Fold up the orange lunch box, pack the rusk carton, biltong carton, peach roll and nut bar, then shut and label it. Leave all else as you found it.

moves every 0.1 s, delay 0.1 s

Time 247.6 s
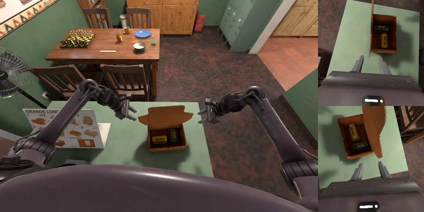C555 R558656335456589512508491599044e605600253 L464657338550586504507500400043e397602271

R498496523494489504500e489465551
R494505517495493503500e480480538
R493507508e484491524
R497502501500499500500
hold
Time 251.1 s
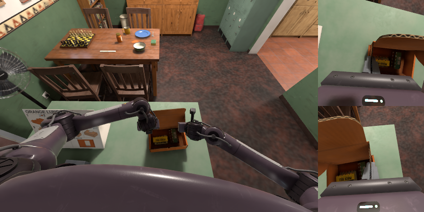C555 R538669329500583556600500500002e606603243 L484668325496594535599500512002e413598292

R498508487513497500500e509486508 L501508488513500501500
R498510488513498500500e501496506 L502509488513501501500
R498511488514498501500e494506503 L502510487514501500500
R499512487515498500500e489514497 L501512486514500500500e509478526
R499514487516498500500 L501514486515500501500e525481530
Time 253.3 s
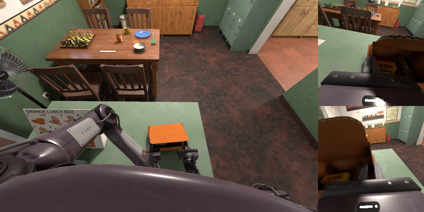C555 R539687315496518598600504504018e586618236 L485686311492539592599496510002e445598301

R500496484e505499486
R503493473498499498500e513496476
R510489475493496490500e531484482
R517486483488492482500
R522485492485489477500
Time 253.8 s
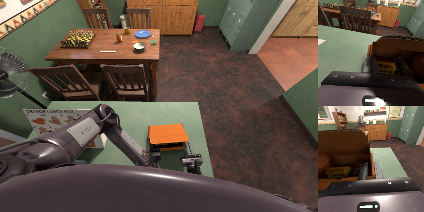C555 R543683306494526596599494508018e594615229 L485686312492540592599496510002e445598301

R523484498483487475500
R520482501481487473500
R515480501482487473538
R510476503483484476500
R505473505484481478500
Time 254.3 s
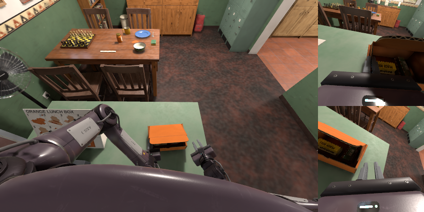C555 R553674305493560580581456540018e617592232 L485686311492539592599496510002e445598301

R499473507486482482500
R494474507488484485500
R492476506489484487500
R492480505490486488500
R491484505491488489500
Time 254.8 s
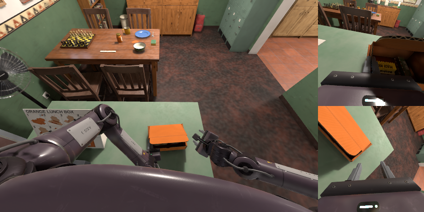C555 R552660309492580560545449573056e625575234 L485686311492539592599496510002e445598301

R490486505492489490500e494505527
R486487504492489491500e487510537
R475487504491488491500e478516554
R465488503491488491500e467515569
R455493502492488492500e455511573
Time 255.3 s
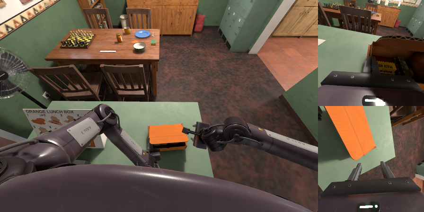C555 R543652311496589546516455588056e620578251 L485686311492539592599496510002e445598301

R448500500492489493500e447503572
R448506498493490495500e445491563
R455510496494491495500e450485550
R472518494497495497500e468494526
R489526492500499499500
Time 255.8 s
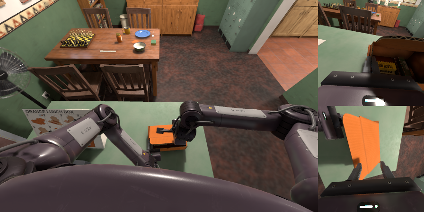C555 R519654310498594535494465593056e595577285 L485686311492539592599496510002e446598300

R499528490504500501500
R501526490506500501500
R501527495506500501500
R501529502506500500500
R501531509505500500500
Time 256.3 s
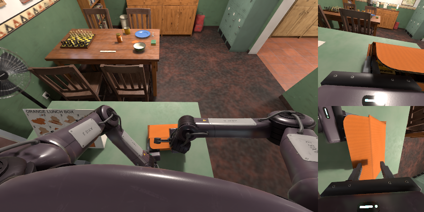C555 R517666307497591542493458591054e593582285 L485687313492535593600497509002e447599301

R502532516
R501526517
R500516509
R501509502e496500502
R502502496e498500501
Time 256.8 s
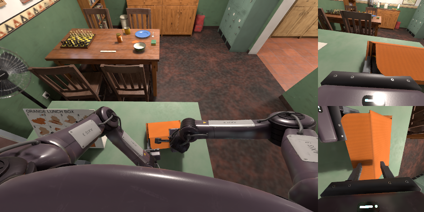C555 R518672310496591542492458590055e594582284 L484688313490535593599501510003e447600300

R501495492
R501491490
R499493492502501500500
hold
hold
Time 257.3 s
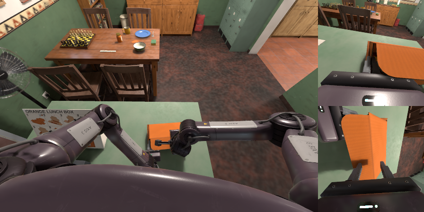C555 R518668307497589545493455589055e594583283 L485687310493540591600497509002e445598300

hold
L501498501500498498516
hold
L501497501
L501497501500499499500
R500502497 L501498501
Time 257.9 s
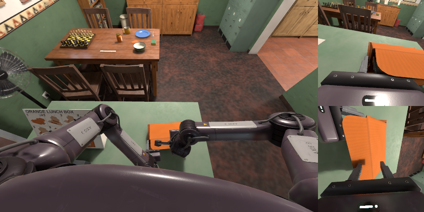C555 R518668307498589545493455589055e594583283 L485687310493540591599496509018e445598301

hold
L501496495
L502490483
L494486475497500500500
L476484478493501500500
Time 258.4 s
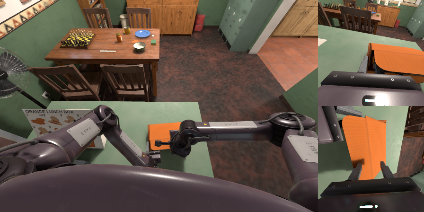C555 R518668307497589545493455589056e594583283 L485684306493540591599496510018e445599300

R499499499 L460486493488502501500
L454488511483503501500
L460491525479502500500
L476494535476500500500
L492495540474500499500e438456492
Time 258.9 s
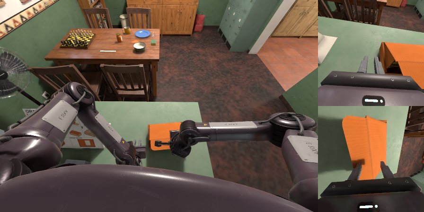C555 R518668307497589545493455589056e595583283 L466678310495566575600500507018e427580310

L503496542474501498500e439478479
L506496543474501498540e464494482
L514499541475500499540e494507495
L529502540479499499540e522513509
L543507534482499499540e544514518
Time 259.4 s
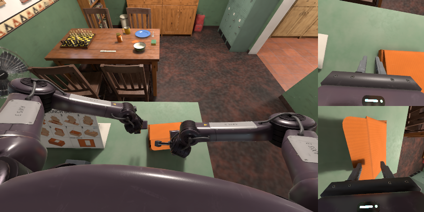C555 R518668307497589545493455589056e595583283 L470677334498593536600500506031e406569305

L551508528484500499540e557511520
L550510522485500499540e562511516
L546513519486500499540e564512509
L534520513490500499540
L518531506496500499536
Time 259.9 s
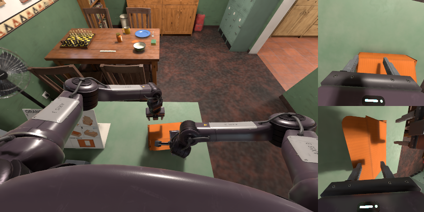C555 R518668306497589545494455589056e594583282 L495683347499600507600500506081e435576312

L506534499
L500527494
L499517491
L499508487
L500502487
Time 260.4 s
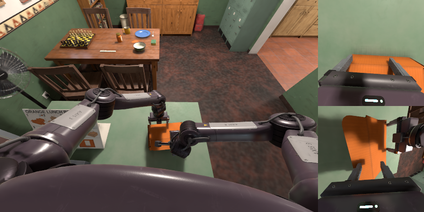C555 R518668306497589545494455589056e594583282 L499697346500600505600500507110e447585309

L499501491
hold
hold
hold
R499506502
R499512505
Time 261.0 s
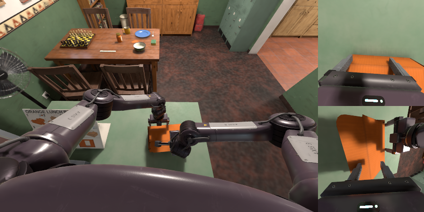C555 R518668306497589545494455589056e594583282 L499698343500600506600499507110e445586308

R499514507
R499514508
R499514508497500500500
R499515506493500499500
R499516505493500499500
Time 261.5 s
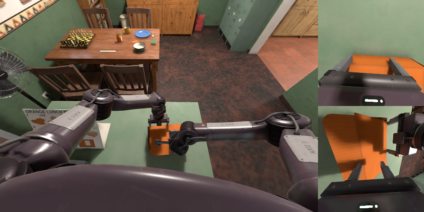C555 R518676310497590542493457590056e593583283 L499698343500600506600500507110e445586309

R499516505495500500500
R499516504497500500500e493502503
R499516502e493502503
R500515499
R500513496501501500524
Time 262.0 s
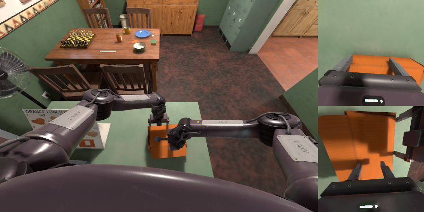C555 R517685312498594534493466594056e589586284 L498698343500600506600500507110e445586308

R500508495
R500502497500500500500
hold
R500500498
hold
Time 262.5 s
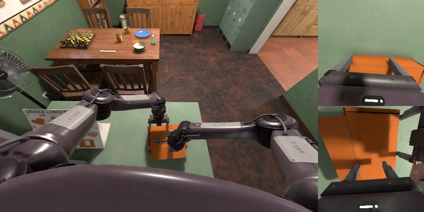C555 R518689311498594534494466594075e588587284 L499698343500600505600500507110e445586308

R500500497
R500500492496500500500
R500501486492500499500
R500501485491500499500
R501502485491500499500
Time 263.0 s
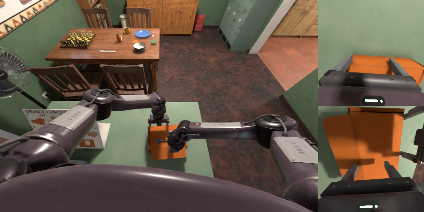C555 R518689308499596528493472596080e588588283 L499698343500600505600500507110e445586308

R501505489490500499500
R500508493489500499500
R500509496490500500500
R500509497493500500500
R500507498496500499500
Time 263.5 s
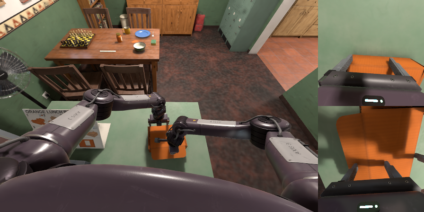C555 R518692303500600509493491599080e585590283 L499698343500600506600500507110e445586308

R500506498498500499500
R500504498499500500500
hold
hold
R499503498499500500529 L501498498496500500500
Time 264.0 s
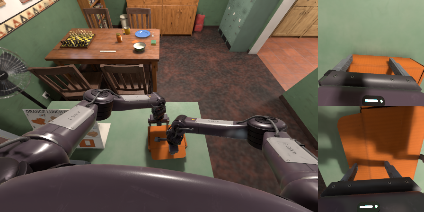C555 R518694304500600506493494600081e583591284 L499698343500600506600500507110e445586309

R498502497 L502497497492500499500
R498501496 L502496496490500499500
R497501495 L501496495490500500500
L500497495494500500500
R498502500 L500499496
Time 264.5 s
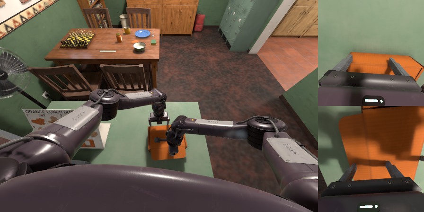C555 R517694302500600506493494600095e583591284 L499697342501600492600500507110e452586308

R499504502504500500500
R499507504508500500500
R499507504510499501500e503500499
R499508505511499501500e503499499
R500507506511500501500
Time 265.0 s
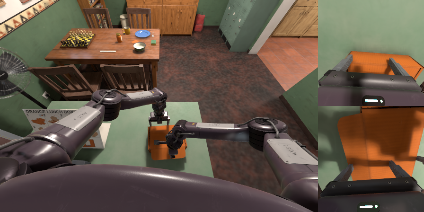C555 R517696304499599517493483598110e585591283 L500697342501600491600500507110e453586308

R499506508511500501500
R499504509510500500500
R499502509510500500500
R499499510510500501500
R500497511509501501500
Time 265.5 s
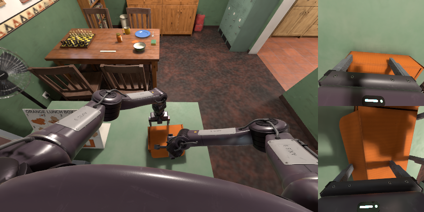C555 R517698306498594534493465594110e586591282 L500697342501600491600500507110e453586308

R500495512507501500500
R499493512506501500500
R499491511
R499491508
hold
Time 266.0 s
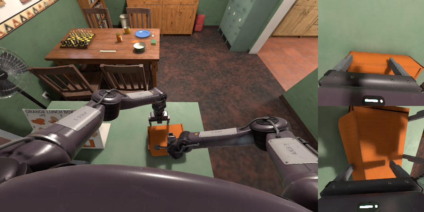C555 R517696309497591542493458591110e587590283 L499697343501600491600500508110e453586308

R500496505
hold
hold
hold
R500498506503500500500 L499500494495502500500
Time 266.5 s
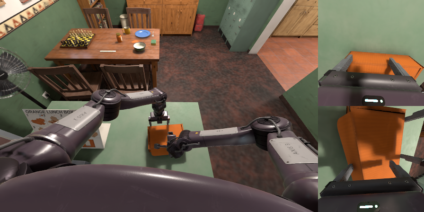C555 R516694310497591542493458590110e587589283 L499697343501600491600500508110e452586308

R499498509504500500500 L499501494492502500500
R500498511 L499502492490502500500e538502489
R500498512 L500500492491501499500e542503486
R500496513 L503497493e529503488
R499494512 Le514503493
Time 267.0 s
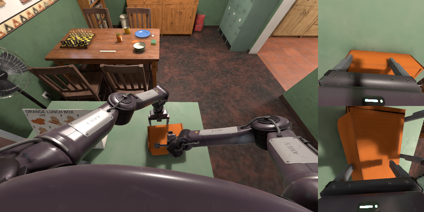C555 R516694311497591542492458590110e586589283 L499697343502598480600500509110e465587304

R499491510 L499500490498503500500
R499489509 Le503501498
R499488508
R499488508
R499487508e501494503
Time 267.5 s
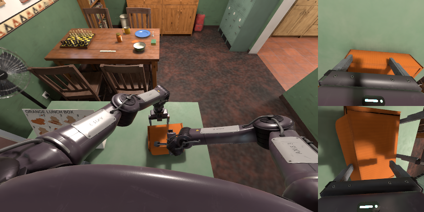C555 R516691312497590543492457590110e588588283 L500697343502598479600500509110e468586303

R500487508e501493503
R500491508
hold
hold
R500495500 L500500490500502499500e491503502
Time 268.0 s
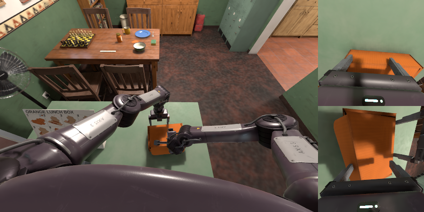C555 R516688313497590542493457590110e589587283 L499697344502598480600500509110e469587303

R500493493 L499500492502502500500e482505504
R502490490 L497500495505503501500e475505505
R505487489 L497498498507502500500e471504506
R511483489 L498496500505501500500
R518480491
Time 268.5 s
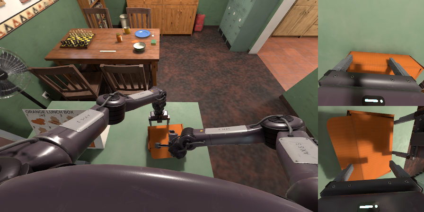C555 R518683308497589545493455589110e592586282 L500697343501599488600500507110e457589305

R523480493
R524483496
R515490498
hold
R498499499
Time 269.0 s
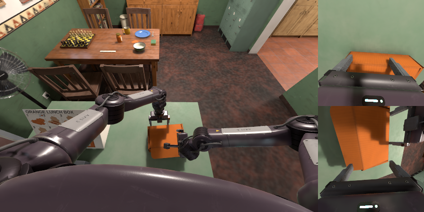C555 R528675306497589545493455589110e602579278 L499697343501599488600500506110e455588306

hold
hold
hold
L498499497
hold
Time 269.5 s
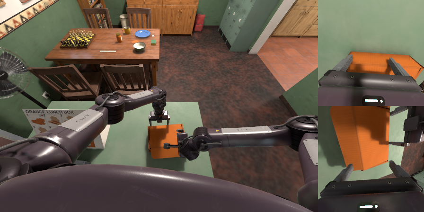C555 R528675306497589545493455589110e603579278 L499697343501599488600500506110e456588306

hold
hold
R504500497495506507460 L499498498
R509500496490512514460e521490485
R514500495487516519460
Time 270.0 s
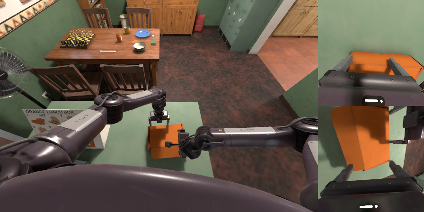C555 R530675305493591540502460591110e605578276 L499697343501599488600500506110e455589306

R515501495485518522500
R515501495485519523460
R514500495485519523460
R514500495484519523460
R514501495484519523460
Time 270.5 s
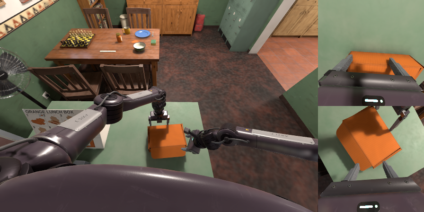C555 R537675303465591521545496589069e618573260 L499697343501599488600500507110e454588306

R514501494484519523500
R514501494484519523500
R513500495485519523500
R512501494485519523500
R511503494485519523500
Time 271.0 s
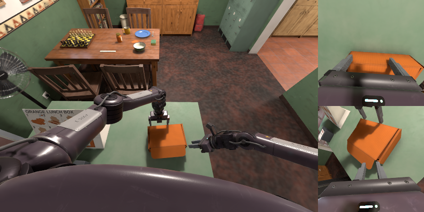C555 R545676301434574515564545562030e624572247 L499697343501599488600500506110e454588306

R509506494485516523500e497511496
R506514492489506524500e489523509
R505522491493496526500
R502523491497492524500
R499521492499492519500
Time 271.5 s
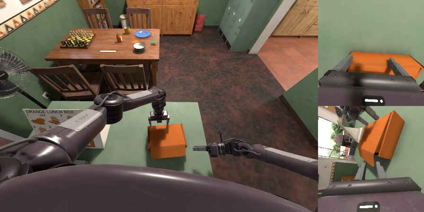C555 R550685297409540510540582540030e619582248 L499697343501599488600500507110e454588306

R498520492499493516500
R493517492499494513500
R486512494499497508500
R487507497500499503500
hold
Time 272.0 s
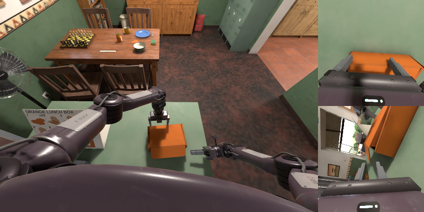C555 R547694294401516500515590541030e601602255 L499697343501599488600500507110e454588306

R499500499
hold
hold
hold
hold
R498498499
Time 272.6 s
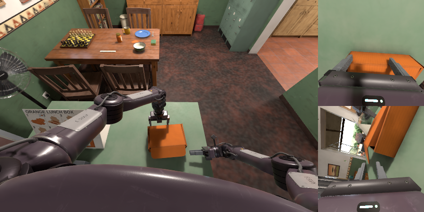C555 R546694294401516500515590541030e600603256 L499697343501599488600500506110e454588306

hold
hold
R498499499
R489499498
R480499498
R476499497
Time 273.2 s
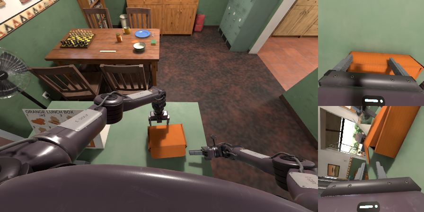C555 R544694294401516500515590541030e600603256 L499697343501599488600500506110e454588306

R477498497499500501470
R486494498497498503500
R495490499495497506500
R499489501494497508500
R499490500495497508500
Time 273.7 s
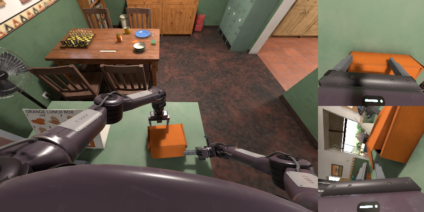C555 R536692293401511497509592537016e598604257 L499697343501599488600500507110e455588306

R499494500
R499497500499500501500 L498499498
R499494501498499501500
R499489502497499502500
R498485503498500501500
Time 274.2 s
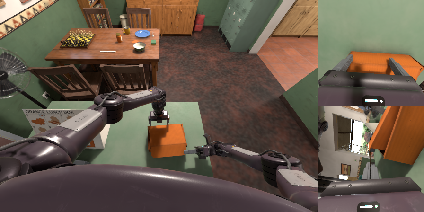C555 R536689293400502492499595532002e594606259 L499697343501599488600500507110e454588306

R498483504499500500500
R498483506501500500500
R498484507504500500500
R498487508508500500500
R498490509511500501500
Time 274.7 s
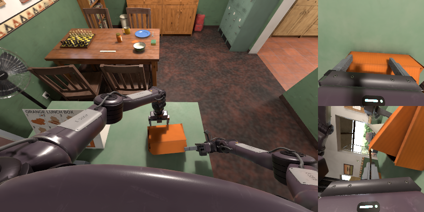C555 R535680296400500492498595532002e600600259 L499697343501599488600500507110e454588306

R498493508513500501500
R498496508515501501500
R499499507517501501500
R499502505517501501500
R499503505518501501500
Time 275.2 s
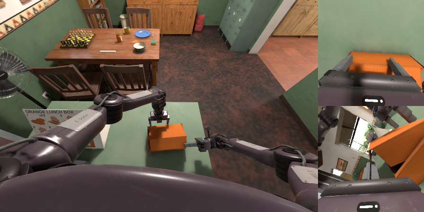C555 R535678301400500492495584554002e601599260 L499697343501599488600500507110e454588306

R498504504518500501500
R498504505519500501500
R498504505519501501500
R498503505517501501500
R498503504515500501500
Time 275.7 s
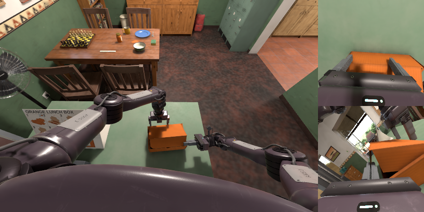C555 R535680304400500492493561579002e596602262 L499697343501599488600500507110e454588306

R498501502510500500500
hold
hold
hold
hold
R499498496493500499500
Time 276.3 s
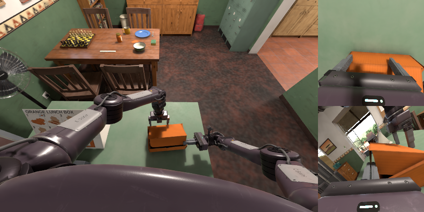C555 R535681306400500492493549587002e594604262 L499697343501599488600500507110e454588306

R500496494485500498500
R500494493483500498500
R499494493483500498500
R499494494482500498500
R499494494483500498516
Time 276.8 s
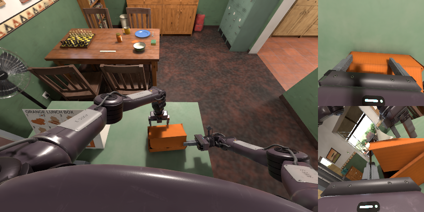C555 R535679303400500492494570572002e598601261 L499697343501599488600500507110e454588306

R499494495486500498500
R499495497489500499500
R499497498494500499500
R501498499
R512499500
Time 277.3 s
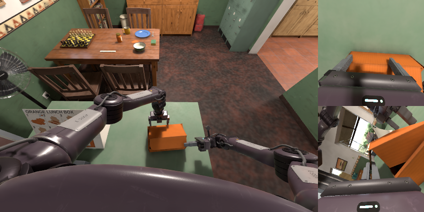C555 R535677301400500492496585553012e601599261 L499697343501599488600500507110e454588306

R524499501500500499538
R526496501502499496500
R520492501507497491500
R512489500513495484500
R505486500518493478500e529446511
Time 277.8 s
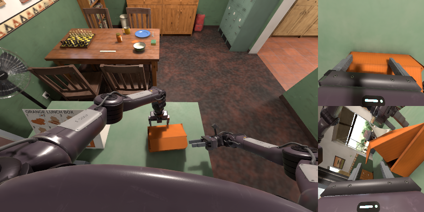C555 R545676302401508490501583556056e606593261 L499697343501599488600500507110e454588306

R503485499521492475500 L498499497
R502485499521493475500e520447503
R500486499520492475500e516461492 L499498496500499500500
R497487499520491474500e513474487 L499498495
R493488499521491474500e510483487
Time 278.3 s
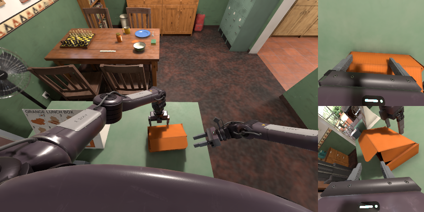C555 R548668302417555490523550584056e620565261 L499697342501599488600500507110e454588306

R487489500521492475500e505488494 L498499496
R478491502521492475500e498491507
R470493504521492474500
R464495504521492474500
R463496504521492474500
